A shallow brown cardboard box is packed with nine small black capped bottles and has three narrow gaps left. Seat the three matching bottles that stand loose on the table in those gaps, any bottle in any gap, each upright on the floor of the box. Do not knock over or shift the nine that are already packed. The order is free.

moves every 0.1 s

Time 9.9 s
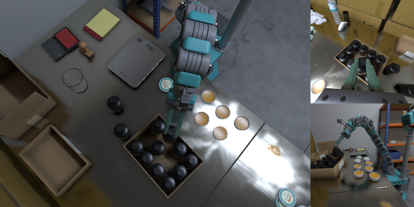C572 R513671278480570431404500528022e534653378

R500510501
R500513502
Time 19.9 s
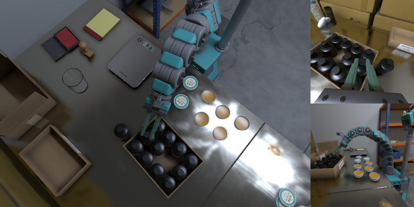C572 R492690280471565430408500538022e544657380

R500508501
R501505501
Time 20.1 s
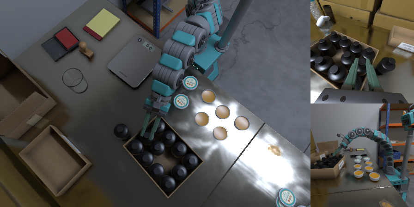C572 R492692280471565430408500538022e545658380

R500503502
hold
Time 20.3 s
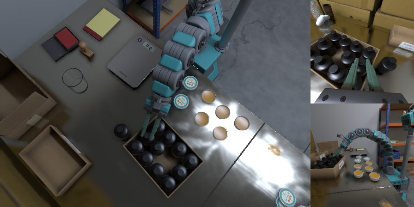C572 R492693280471565430408500538022e546658379

hold
hold
R500500501500500500512
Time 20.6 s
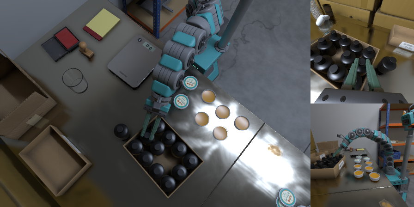C572 R492693280471565430408500538022e546658379

hold
hold
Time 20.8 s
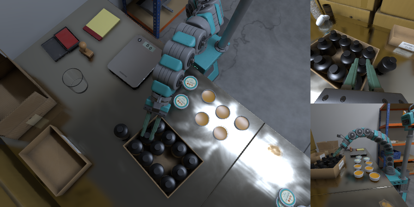C572 R492693280471565430408500538026e546659379

hold
hold
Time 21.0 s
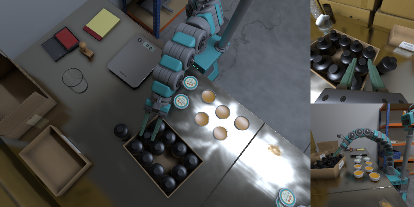C572 R492694280471565430408500538034e546659379

hold
R500494501
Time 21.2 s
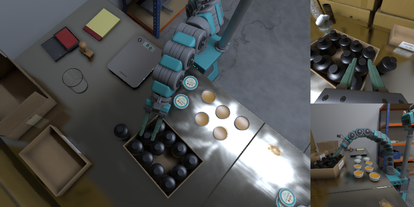C572 R492693280471565430408500538034e546659379

R500487501
R497479502
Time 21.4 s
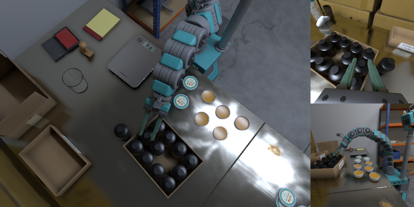C572 R492690280471565430408500539034e545658380

R494471503
R480472506498502501516
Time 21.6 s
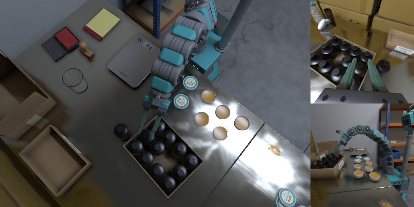C572 R490683280470565430408499539034e540656381

R464484510495506502500
R457495511493507503500
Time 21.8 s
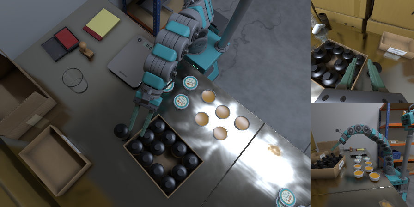C572 R481681282465561429410500544038e536656382

R459500511493507503500
R466501509494506503500
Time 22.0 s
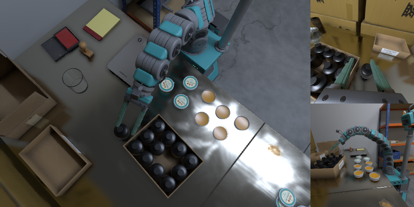C572 R472681284461557428412500548050e535656383

R476501507496504502500
R486500505498502501500
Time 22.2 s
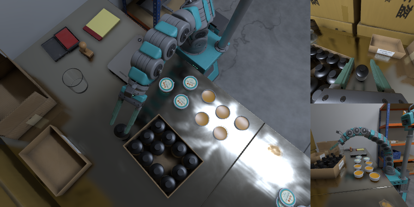C572 R468682286459555428413500550050e534657383

R495500502499501501500
hold
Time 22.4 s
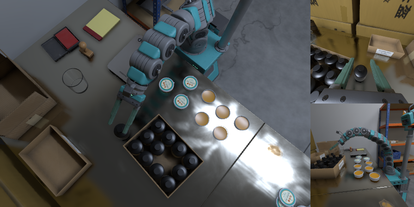C572 R467682286458555428414500550050e534657383

hold
hold
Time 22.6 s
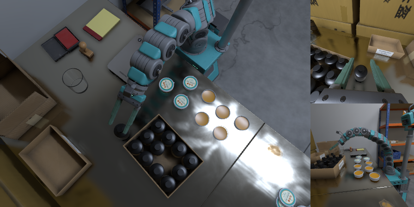C572 R467682285458555428414500550050e535657383

R500504501
R500510501500500500490
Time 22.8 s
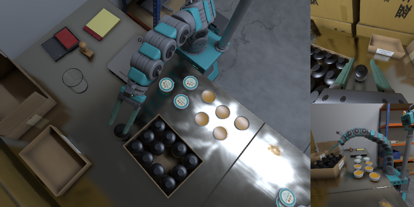C572 R467683285458554427413500550050e535657382

R499515502
R499517503
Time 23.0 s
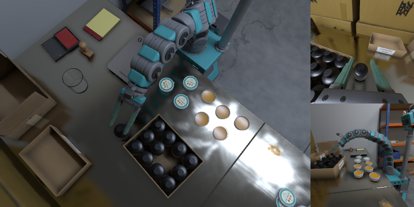C572 R467687286458554427414500550048e536658382

R501516502
R500513502
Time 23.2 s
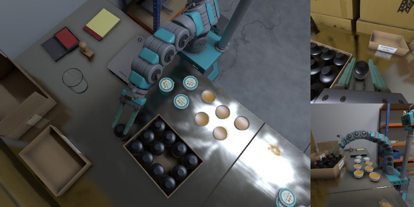C572 R467690286458555427413500550040e538659381

R500510502
R500507501
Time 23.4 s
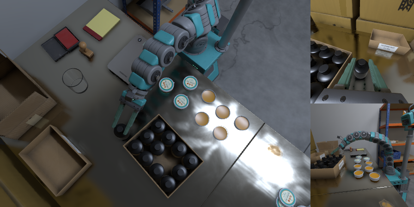C572 R467693286458554427414500550040e539660381

hold
hold
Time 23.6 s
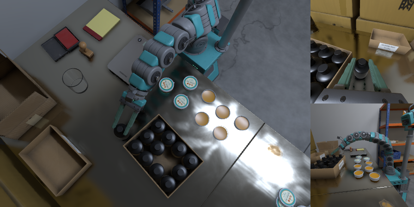C572 R467694285458554428414500550040e539661381

R500499502500500500460
hold
R500500501
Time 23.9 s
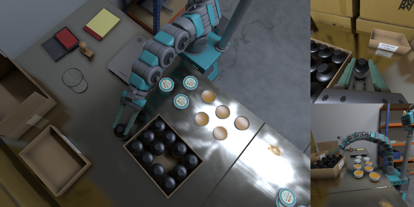C572 R467694286458555428414500550040e539661381

hold
hold
